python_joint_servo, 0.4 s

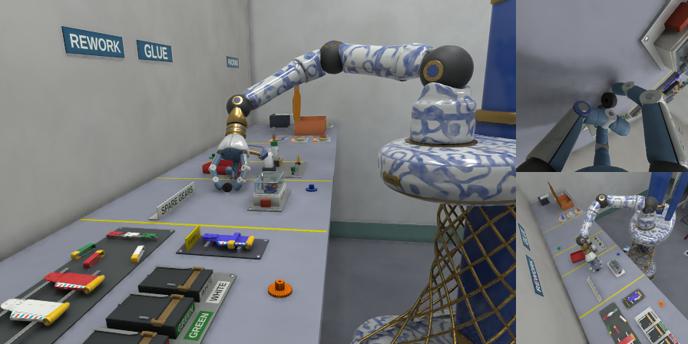R joints 74 78 61 82 -31 53 -84, 549 -212 10, 29 53 -80, 37 71 60, 38, tips 0 29 103, 22 13 147, -23 13 147. Torso joints 527. Base. Camera 746 699 282, -28 -93 -25, -95 30 -4
arm.servo_j([1.297, 1.357, 1.071, 1.430, -0.534, 0.916, -1.472])
arm.gripper.move(0.038)
arm.move_thumb(0.000, 0.029, 0.103)
arm.move_index(0.022, 0.013, 0.147)
arm.move_middle(-0.023, 0.013, 0.147)
torso.move(0.527)
base.move(0.000, 0.000, 0.000)

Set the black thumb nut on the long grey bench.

arm.gripper.move(0.017)
arm.move_index(0.015, 0.008, 0.147)
arm.move_middle(-0.015, 0.009, 0.147)
